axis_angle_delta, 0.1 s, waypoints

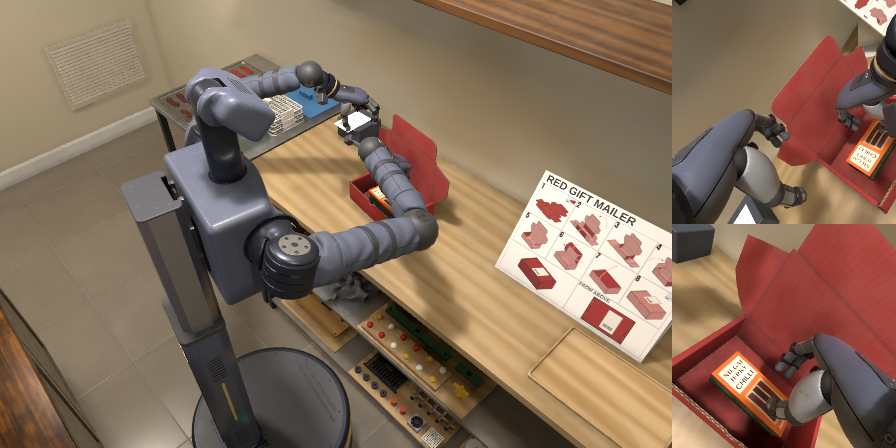R 564 134 911, 2 2 -100, 97 24 2, 35, tips 15 20 125, 24 71 126, 6 71 126, -10 40 66, -21 39 59. L 555 282 1047, 18 -8 -98, -89 40 -20, 63, tips 15 -4 125, 24 -84 125, 6 -81 125, -10 -40 66, -22 -39 60. Base. Camera -174 -882 1975, 34 63 -70, 86 -51 -5

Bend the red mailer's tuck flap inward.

right position: -0.2 -0.5 0.2; rotation: 0.12 -0.10 0.99 17.8; gripper: 1.9; thumb: 0.0 0.9 -0.2; index: -0.1 -0.6 -0.1; middle: 0.0 -0.6 -0.2; ring: 0.0 0.0 -0.1; little: -0.1 0.1 -0.1
left position: 1.8 -6.4 5.1; rotation: -0.17 -0.53 0.83 15.5; gripper: 2.9; thumb: 0.0 -1.7 0.0; index: 0.0 1.9 0.0; middle: 0.0 1.9 0.0; ring: 0.0 0.0 0.0; little: 0.0 0.0 0.0
base: 0.0 0.0 0.0
